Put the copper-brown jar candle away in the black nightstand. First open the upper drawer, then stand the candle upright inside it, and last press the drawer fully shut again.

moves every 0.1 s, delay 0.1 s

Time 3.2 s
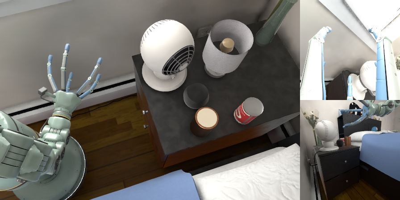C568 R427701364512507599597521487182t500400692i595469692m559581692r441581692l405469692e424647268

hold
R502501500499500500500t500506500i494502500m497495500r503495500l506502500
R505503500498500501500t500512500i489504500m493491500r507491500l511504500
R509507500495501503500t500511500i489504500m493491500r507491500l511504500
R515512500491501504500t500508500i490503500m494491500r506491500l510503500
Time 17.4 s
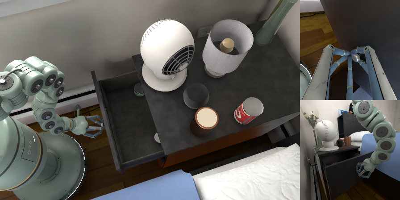C568 R431817336558579519552482417003t500491688i510497690m507509691r498503688l490497687e400711346

Rt500523488i464512478m476467476r518475481l532510481
Rt500514493i475508486m483477485r512484490l520507489
Rt500505498i487504494m490486492r505493497l509503496
Rt500496501i498501499m497496498r498502502l497499501
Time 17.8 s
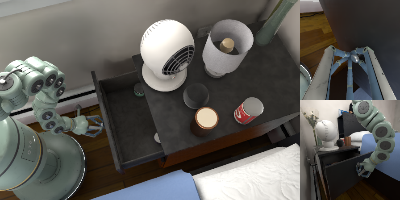C568 R432817336558579519552482417000t500493688i508497689m505507690r499501686l493498687e400711346

Rt500494502i501500501m499499499r497505503l494498503
hold
Rt500499501i497501499m496495498r499502501l499500501
Rt500512495i481506490m487482490r509488493l517505492
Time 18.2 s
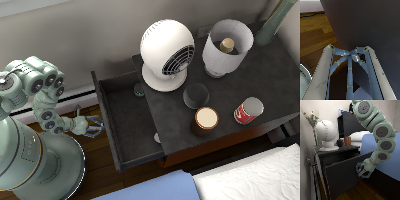C568 R431817336558579519552482417008t500488689i511496691m507510691r496505689l487496689e400711347

Rt500524489i466511481m478469480r518475483l532510483
Rt500523488i464512479m476468477r518475482l532510481
Rt500513494i477508488m484478486r510486491l519506490
Rt500507496i484505492m488484490r506492495l512504494
R496496498t500486503i505498500m501502499r493510503l491497502
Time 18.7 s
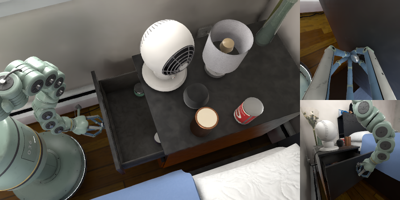C568 R432817336558579519552482417000t500493688i508498689m505507690r500500686l493498687e400711346

R496493498t500459507i542486505m525534504r470541508l454485507
R496491499t500440504i564479502m539553501r457559506l440480506
R497489500t500447501i558481500m536550500r463551502l442481501
R501484502t500467497i551483496m530542496r480527497l469490497
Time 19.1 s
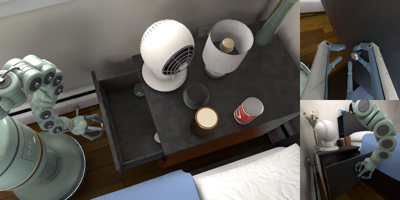C568 R429815335557580519553482417093t500442694i540487693m525535693r466547694l443481695e397710348

R498479502t500486498i543486494m525535494l488496497e483486515
R488473503498502499500t500496499i535489493m521529494l498499499e460483530
R482466509495503499500i529491494m517523495l501500500e450473540
R483459518491504499500i521493495e450454545
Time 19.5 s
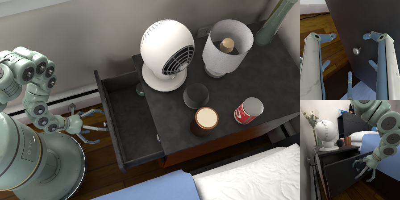C568 R426807335557580518552481417147t500420691i577475690m548566690r454563692l423475691e389705354

R488455525488505500500i508497498m499499501e455437543
R494450527489506501500i496501502m490487504l501500500
R503449524491505502500t500501500i493502503m489484505
R515450519493503502500i493502502
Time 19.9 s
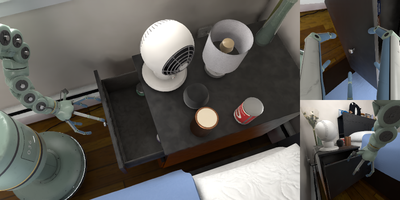C568 R421786343558581502547469417151t500421691i589471688m552571689r454563692l424475692e369675371

R524452513495502503500i488504502m496495501l501500500
R534456506497501503500i489503502
R541462502498499502500
R546467499499498501500
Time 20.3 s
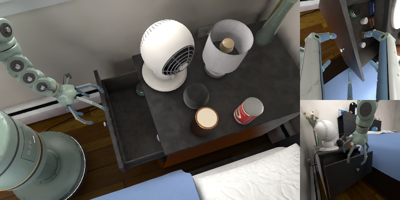C568 R429769347555583496547466418144t500422691i578475691m546564691r454563692l425476692e373656369

R548470496500497501500
R549474493501497501500
R549476491501497500500
R550478491501496500500
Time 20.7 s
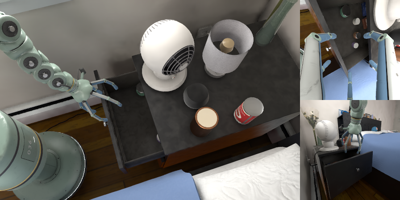C568 R451756346553585498551467420144t500422691i575476691m546563691r454563692l425476692e394639355

R551479491501496500500
R551480489501496499500
R551480490501496499500
R550481488501496499500
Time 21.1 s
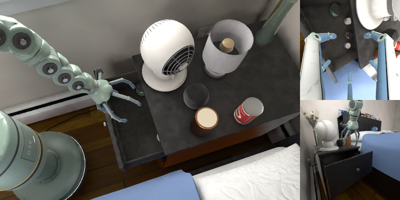C568 R470748343552585502555468423144t500422691i575476691m546563691r454563692l425476692e407633345

R551480488501496499500
R550481487501497499500
R551481488501497498500
R551482488500496498500
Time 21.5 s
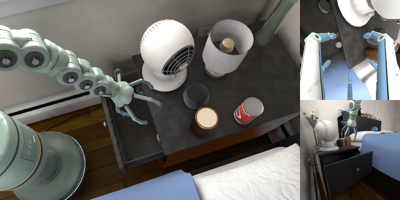C568 R491740338552585505559469426144t500422691i575476692m546563691r454563692l425476692e422629331

R549483487499496498500
R550482487500497497500
R550482487500497497500
R550483487499497496500
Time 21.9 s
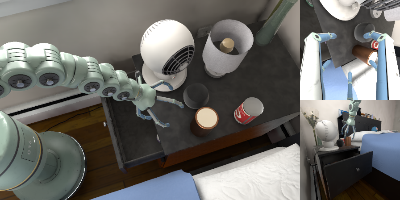C568 R512732333554584507562467429144t500422691i575476692m546563691r454563692l425476692e434629320

R550482487499497495500
R549483486499497495500
R549485486499497495500
R544488489500498494500
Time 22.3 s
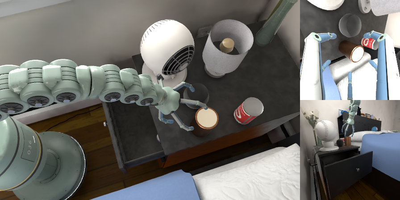C568 R536724327557581509564462433144t500422691i575476692m546563691r454563692l425476692e447636310

R537490491500498494500
R525494494
R516495497500499497500
R507499499
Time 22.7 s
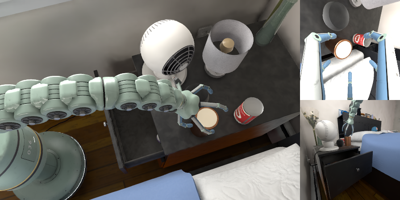C568 R550720324561578510563459434144t500422691i575476692m546563691r454563692l425476692e452644307

hold
hold
R499501500
R501505500
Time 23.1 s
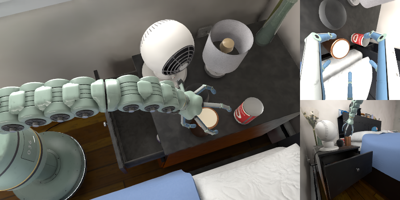C568 R551720323562578510563458434144t500422691i575476692m546563691r454563692l425476692e452645307

R503510500
R505519500
R505527499499500499500
R504535499
